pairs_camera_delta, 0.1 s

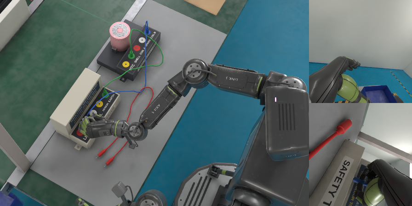R -261 55 1583, -61 -57 55, -78 52 -34, 0, tips 19 37 105, 19 57 107, 6 45 63, -10 43 56, -22 42 51. L -215 298 1047, -82 -8 57, 41 -78 47, 96, tips 15 12 123, 21 -106 124, 4 -106 125, -13 -107 122, -28 -104 102. Base. Camera 1546, 3 -43 -90

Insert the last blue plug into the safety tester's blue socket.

R: position x=+3 y=+7 z=+14 rotation rx=-0.3 ry=+0.5 rz=-0.3 thumb thumb_x=+4 thumb_y=+25 thumb_z=-18 index index_x=+5 index_y=-22 index_z=-15 middle middle_x=+0 middle_y=+0 middle_z=+0 ring ring_x=+0 ring_y=+0 ring_z=+0 little little_x=+1 little_y=+0 little_z=+0 | L: position x=+0 y=+0 z=+0 rotation rx=-0.1 ry=+0.0 rz=+0.0 | base forward=+0 left=+0 turn_left=+0.0
